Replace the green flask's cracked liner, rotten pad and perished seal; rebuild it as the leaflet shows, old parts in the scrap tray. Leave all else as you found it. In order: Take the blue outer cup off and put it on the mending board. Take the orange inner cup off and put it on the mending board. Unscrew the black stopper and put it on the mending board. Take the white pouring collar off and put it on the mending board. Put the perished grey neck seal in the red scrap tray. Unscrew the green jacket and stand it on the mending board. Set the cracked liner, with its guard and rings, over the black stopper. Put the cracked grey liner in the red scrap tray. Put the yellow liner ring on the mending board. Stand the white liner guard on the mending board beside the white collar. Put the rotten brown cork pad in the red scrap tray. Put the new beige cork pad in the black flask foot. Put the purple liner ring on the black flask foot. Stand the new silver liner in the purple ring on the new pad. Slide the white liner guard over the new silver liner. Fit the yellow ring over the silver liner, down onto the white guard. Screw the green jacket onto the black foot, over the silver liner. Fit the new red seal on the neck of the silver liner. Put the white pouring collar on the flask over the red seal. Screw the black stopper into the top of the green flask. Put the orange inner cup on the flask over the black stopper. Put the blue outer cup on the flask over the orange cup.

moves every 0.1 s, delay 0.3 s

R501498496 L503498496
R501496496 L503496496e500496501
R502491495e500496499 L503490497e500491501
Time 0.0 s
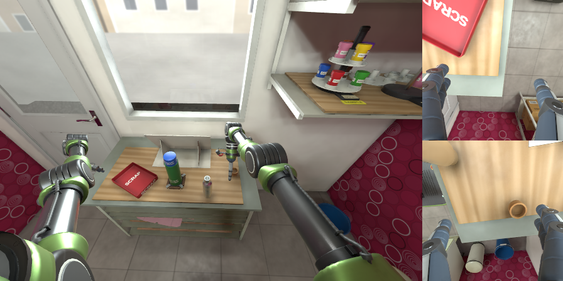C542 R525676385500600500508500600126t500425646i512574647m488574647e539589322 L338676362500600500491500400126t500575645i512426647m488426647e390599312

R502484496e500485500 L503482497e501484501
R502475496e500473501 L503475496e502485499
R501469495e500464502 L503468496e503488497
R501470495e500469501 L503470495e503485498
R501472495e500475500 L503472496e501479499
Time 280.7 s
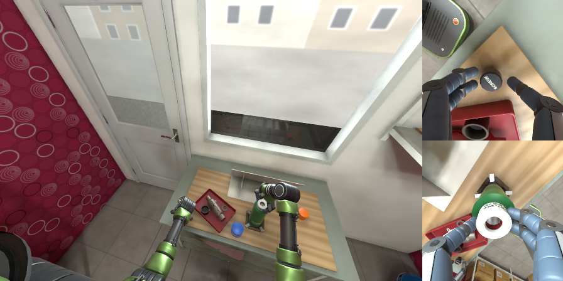C542 R565698341500600500549500413040t500472644i512529646m488529646e555662243 L459745348502600495455505589044t500531645i512470647m488470647e446661255

R500503499
R500507498
R500510498
R499514497
R499516497
R499518497t500533486i500475492m500474492
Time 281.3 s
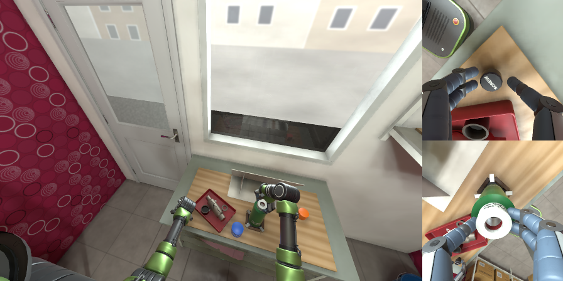C542 R565699341500600500549500413040t500472644i512529646m488529646e555662244 L459745348502600495455505589044t500531645i512470647m488470647e446662255

R500518497
R500518497
hold
hold
R500512497
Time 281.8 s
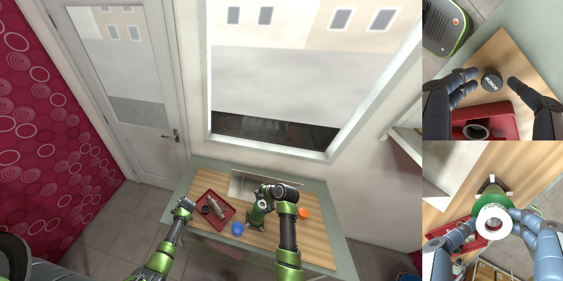C542 R566700342501600501549501413040t500472644i512530645m488529645e556662244 L460745349502600495455505589044t500531645i512470647m488470647e447662257

R500506498
R500501498
R500497499
R500497499
hold
R500497498
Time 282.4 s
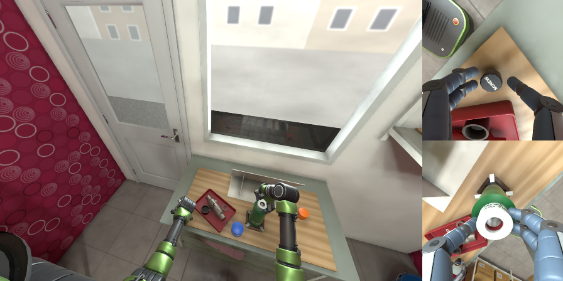C542 R565699342501600500549500413040t500473644i512530645m488530645e555662244 L460745348502600495455505589044t500531645i512470647m488470647e446661256

hold
hold
hold
R500499499500500500500
hold
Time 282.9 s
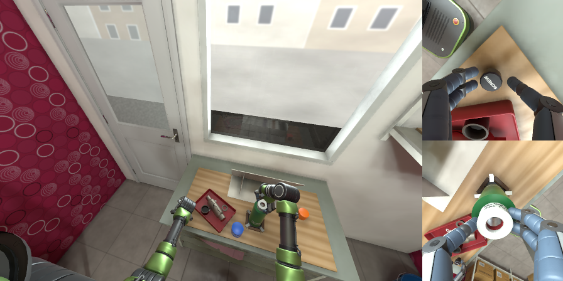C542 R565699341500600500549499413040t500473644i512530646m488530646e555662243 L459745348502600495455505589044t500531645i512470647m488470647e446661255

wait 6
Rt500522492i500480495m500480495 Lt500495500i500505500m500505500
R499498499t500507498i500494499m500494499 Lt500492500i500507500m500508500
Rt500499500i500501500m500501500 Lt500494499i500505499m500505499
R499497499t500498500i500502500m500502500 Lt500498500i500503500m500503500
R500494499t500498500i500503500m500503500 Lt500496500i500505500m500505500
R500489499t500496500i500504500m500504500
R500483499t500490501i500508500m500508500 L500496500
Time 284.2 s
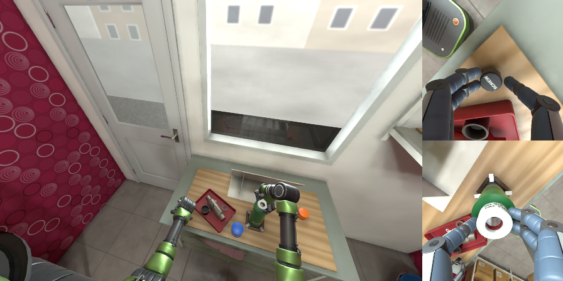C542 R565699341500600499548499413043t500471644i512531646m488531646e555662243 L459745348502600495455505589033t500525645i512475647m488475647e446661255

R500478499i500506500m500506500 L500492500t500495499i500504499m500505499
R499479499 L500487500t500486495i500510496m500511496
R499483499i500501501 L499484499t500480492i500515495m500516494
R499490499 L499483498t500482493i500513496m500515495
L499484498t500488496i500510497m500511497
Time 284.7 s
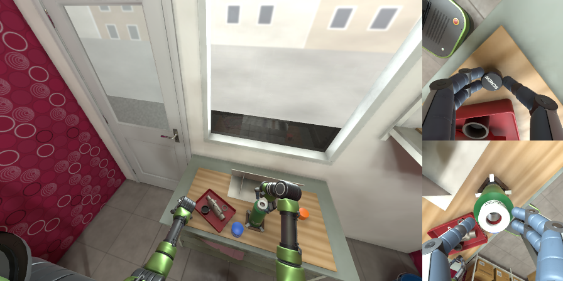C542 R565694341500600500549499413059t500462645i512538646m488538646e555662245 L459744348502600495455505589028t500524646i512479647m488478647e446661255

R500498499 L500489498
hold
Li500509497
hold
hold
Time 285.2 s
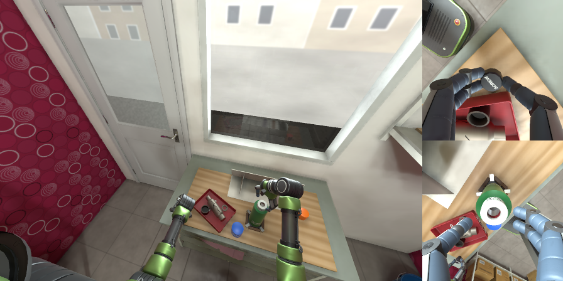C542 R565690341500600500549499413062t500460645i512539647m488539646e556661246 L459738348502600495455505589026t500522645i512480646m488478647e445662253

hold
hold
R500499498
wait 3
R501492499t500496501i500504500m500504501 L501492499
R501483498500501500500 L503484499500499500500
R503470497501504500500 L510471499500497500500
R506461494500506500500 L519461498500495500500
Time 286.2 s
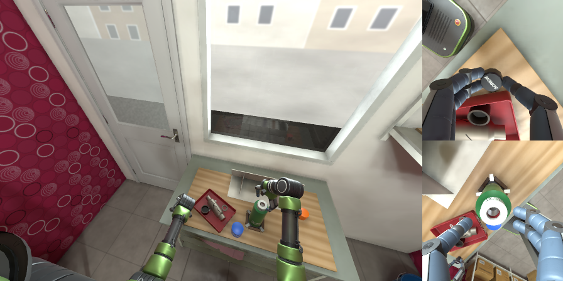C542 R565689341500600499549499413062t500460645i512539647m488539646e556661246 L459738348502600495455505589026t500522645i512480646m488478647e445662253

R512459489500507500500 L532455497500493500500
R519463484500507500500 L542454497500492500500
R528476477500508500500 L550457496500491500500t500487496i500511497m500513496
R535490472500510500500 L554460496500490500500t500485495i500512496m500515495
R542506467500512500500 L557463495500489500500t500483494i500514495m500516494
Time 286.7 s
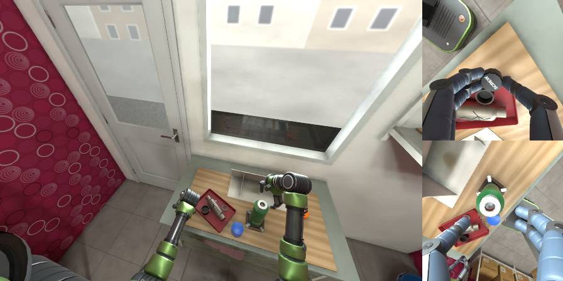C542 R568676339500600500543500410070t500456646i512543647m488543647e557661249 L467724347502600495450505586026t500522645i512480646m488478647e446662252

R545517464500513500500 L558465495500488499500
R547526464499515500500 L559468495499488499500i500513496
R547532467499516499500 L560470496499488500500t500485495i500512497m500514496
R548536473499516499500 L560472496499488500500t500489497i500509498m500511497
R549539480500517499500 L561473496500487500500
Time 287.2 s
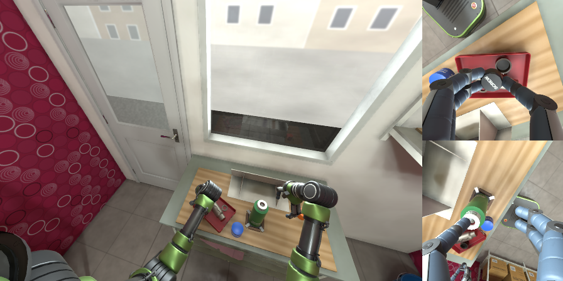C542 R584675326499600500528500404070t500456646i512543647m488543647e557662243 L490708346503600497437505577025t500522645i512480646m488479646e453660260

R550540490500517499500 L561474495500489500500i500509497
R550541499500517499500 L562474495500491499500
R549540510500517499500 L562475495
R547540519500517499500 L562475495500499499500t500489497i500508498m500510497
R543538529501517499500 L562477495
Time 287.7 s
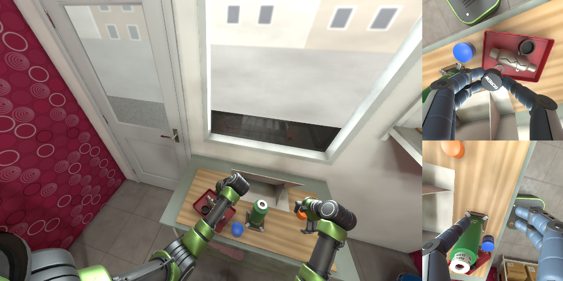C542 R605692318499600500503500400070t500456646i512543647m488543647e555662236 L517696344503600497424505565026t500522645i512480646m488479647e468654271

R540536536501516499500 L562478495
R537534540501515499500 L562480495499498500500
R536534542500514499500 L561483495500495500500t500490497
R534536543500513499500 L555489495500492500500i500507498
R532538542501512499500 L545495496500490499500i500508498
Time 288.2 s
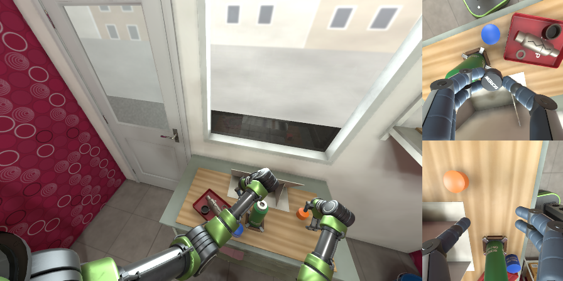C542 R625709328499600500478499402070t500456646i512543647m488543647e563661244 L543686342504600497423505563026t500522645i512480647m488479647e486643278

R528539537501511499500 L529501497500487499500t500488496i500509497m500511496
R522537530501509499500 L515504498500485499500t500486496i500510497m500512496
R514531520501506499500 L505507498500487499500t500488496i500509497m500511496
R507522512501504499500 L500508498500490499500t500490497i500507498m500509497
R502512505
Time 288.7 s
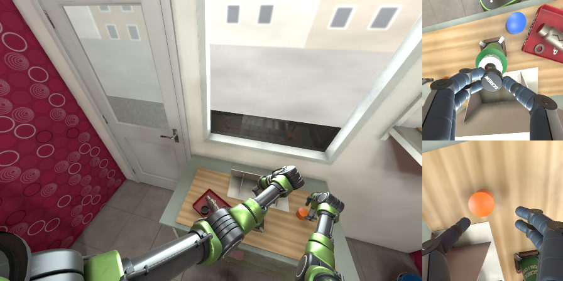C542 R639726344499600499461499408070t500456646i512543647m488543647e576654261 L563684341504600497415505552026t500522645i512480647m488479647e503625284

hold
hold
R498499499
L498499499
hold
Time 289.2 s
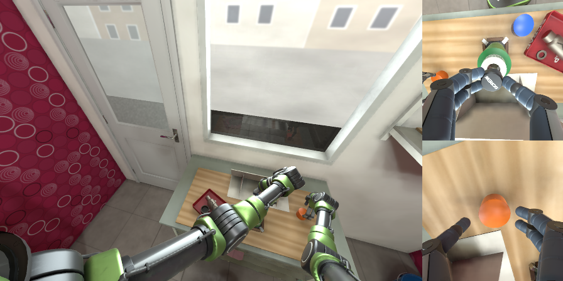C542 R642734349499600500456500410070t500456646i512543647m488543647e583649269 L565687340505600497409506542026t500522645i512480647m488479646e506620285

hold
hold
R498498500 L497499498
hold
hold
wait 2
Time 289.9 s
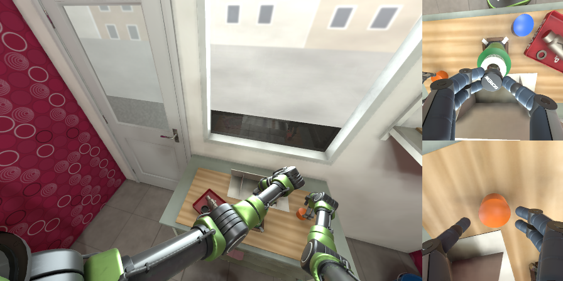C542 R642734349500600500456500410070t500456646i512543647m488543647e582649269 L565687341505600497409506542026t500522645i512480647m488479646e506620286

R499501498
R499503498 L498500498
R499505498 L497501497
R498505498 L497502497
R498505498 L497502497
R498505498
R499506499 L498500498
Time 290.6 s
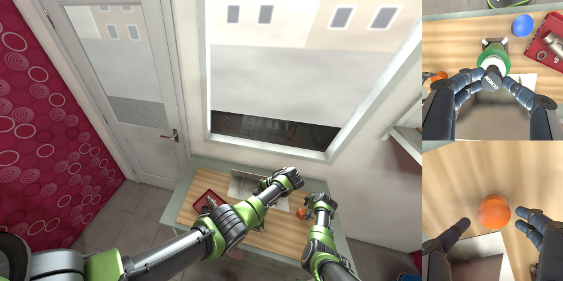C542 R642735349500600500456500410070t500456646i512543647m488543647e583649270 L564687340505600497409506542026t500522645i512480647m488479646e506621285

R500506500 L498500499
R499506499
R499506499 L498500499
R498506499 L499500498
R499505499 L498500498
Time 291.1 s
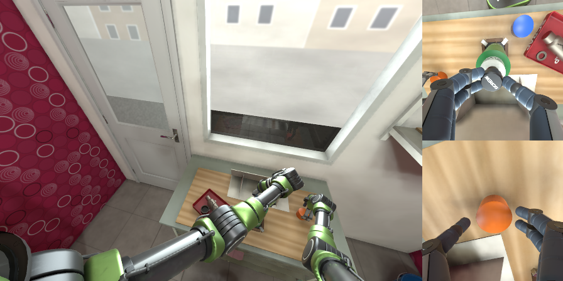C542 R642738349500600500456500410070t500456646i512543647m488543647e584648271 L564688340505600497409506542026t500522645i512480647m488479646e506621285

R499505499 L498500498
R499505499 L498501499
R499505499 L498502499
R498506498 L498502499
R498505499 L498502498
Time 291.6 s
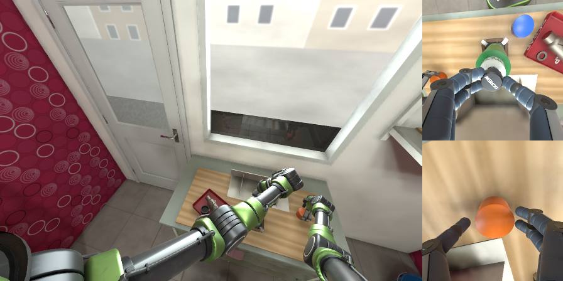C542 R642741349500600500456500410070t500456646i512543647m488543647e585646273 L564689340505600497409506542026t500522645i512480647m488479646e506621285

L498503498
R499500499 L499504498
L499504498
L498503499
L498502499
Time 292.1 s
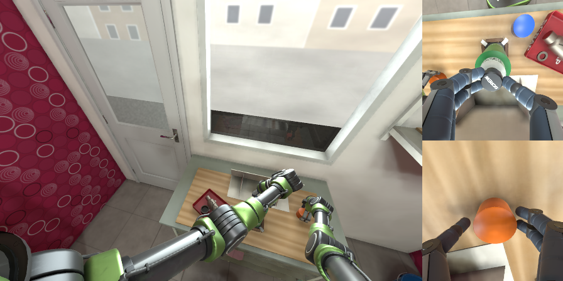C542 R642744349500600500456500410070t500456646i512543647m488543647e587645274 L564690340505600497409506542026t500522645i512480647m488479646e506621285

L498500499
Lt500489496i500508497m500510497
Lt500488496i500510497m500511497
Lt500486495i500511496m500513496
Lt500484494i500512496m500514495
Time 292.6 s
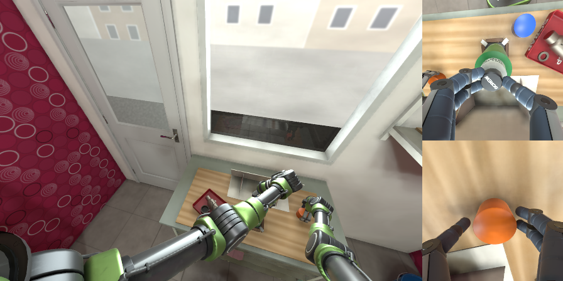C542 R642744349500600500456500410070t500456646i512543647m488543647e587644275 L564691340505600497409506542026t500522645i512480647m488478646e506620286

L498500499500508500500
L498500499500519500500t500486495
L499500499501537500500
L499500499501555500500
L499500499501567500500
L499500499500573500500
L500500499501575500500i500511496m500513496
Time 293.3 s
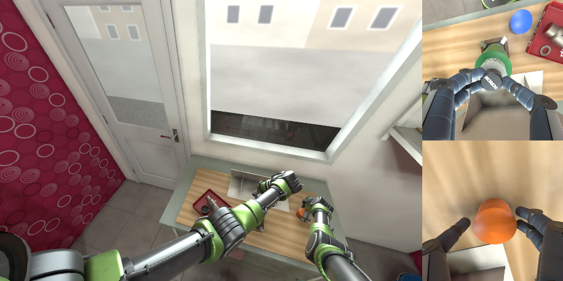C542 R642744349500600500456500410070t500456646i512543647m488543647e587644275 L564691340505600496419506558025t500522645i512480646m488479646e504624283

L500500499501575500500
L500500499501572499500
L500500499501565499500
L500499499501550498500
L500499499501531499500
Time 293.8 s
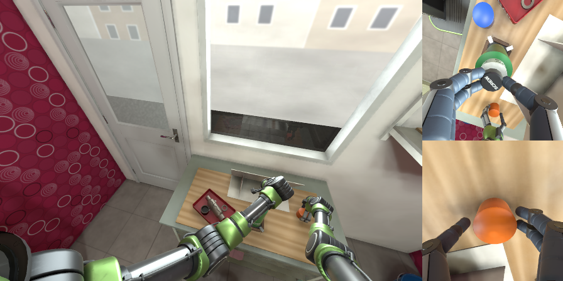C542 R642744349500600500456500410070t500456646i512543647m488543647e587644275 L565692340499600493508507599025t500522645i512480646m488479646e493639276

L499499499500515499500
Lt500488497i500509498m500511497
Lt500491497i500507498m500509497
hold
hold
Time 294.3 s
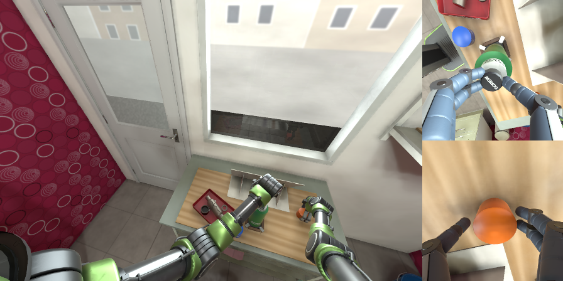C542 R642744349500600500456500410070t500456646i512543647m488543647e587644275 L565692340496600496568506573025t500522645i512480646m488479646e487643276

Rt500504500i500495500m500495500 Lt500493498i500505498m500506498
Lt500498500i500501500m500502500
Rt500504500 Lt500501500i500499500m500499500
Rt500505500i500495500m500495500 L499499498500498500500t500502500i500498500m500498500
Rt500505500i500495500m500495500 L499499498500490500500t500503500i500496500m500496500
Rt500505500i500495500m500495500 L499499499500478500500t500504500i500494500m500495500
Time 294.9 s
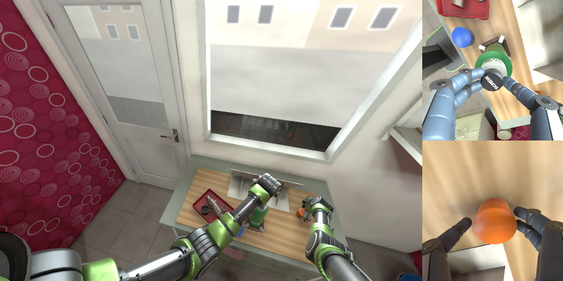C542 R642744349500600500456500410063t500459646i512539647m488539647e587644275 L565692340496600496569506572027t500523645i512479646m488478647e486643276

R498495498t500505500i500495500m500495500 L498499499500462500500t500506500i500493500m500494500
R498491498t500501500i500499500m500499500 L498499500501449500500
R499485499t500506499i500496499m500496499 L498499499501441500500t500502500
R499481499t500511497i500493498m500492498 L498498500501438500500
R499481499t500515496i500489498m500489497 L498498500501437500500
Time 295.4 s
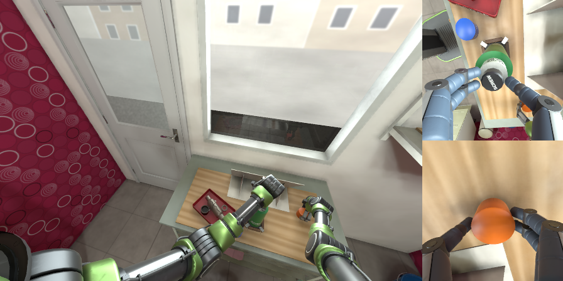C542 R642744348500600500456500410054t500463646i512535647m488535647e587645274 L565692340497600494545506589039t500529645i512473646m488473647e488643276

R498484499m500489498 L498498500501437500500
R499488499i500489498m500488498 L498498499501437500500
L498498499500437501500
Rt500513498 L498499498500437501500
L498498499500439501500
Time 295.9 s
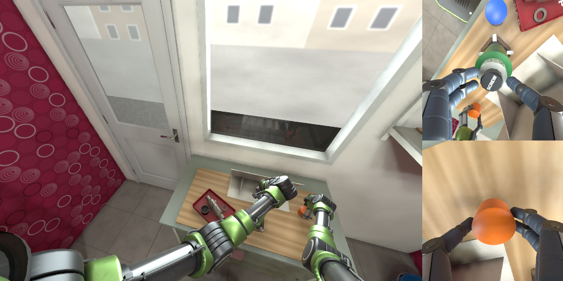C542 R642737349500600500456500410052t500466645i512534646m488535647e584648271 L564692340503600495457506590042t500530645i512471646m488471647e497635278

L497498498501448500500
L497497498501459500500
L496498497500475500500
R498498499 Le513464513
hold
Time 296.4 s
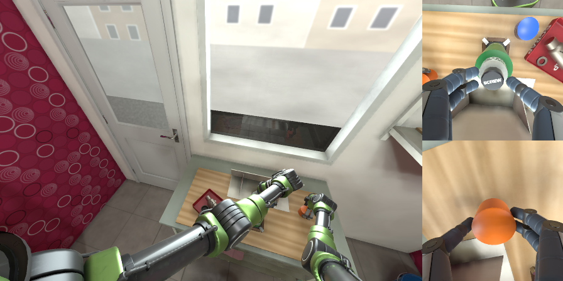C542 R642737348500600500456500410052t500465645i512534646m488535647e583648270 L564692340505600499404505526042t500530645i512471646m488471647e508616287

hold
hold
hold
Lt500492500i500508500m500505500
Lt500490500i500510500e499504500
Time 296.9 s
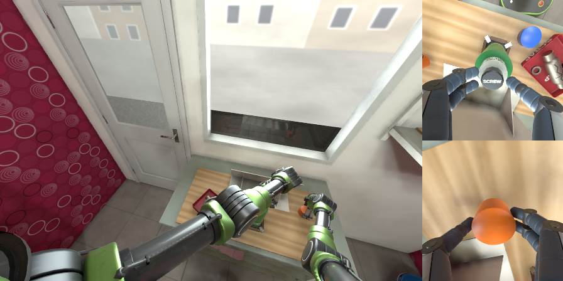C542 R642737348500600500456500410052t500465645i512534646m488535647e583648270 L564692340505600499401505510042t500530645i512471646m488471647e512605291

Lt500496500i500505500m500505500
Lt500499500i500505500m500505500
Lt500501500i500499500m500505500
L497499498500502500500i500501500m500501500
L497499498500512500500t500495499i500504499m500502499
L497498498500526500500t500492498i500507498m500504499
